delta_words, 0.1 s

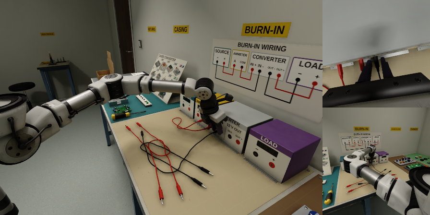R 236 413 623, 37 91 17, 43 -1 -90, 26. Base. Camera 466, -1 43 90, 100 2 0

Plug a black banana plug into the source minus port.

R left 17 up 15 near 3 ccw 4 B500500500
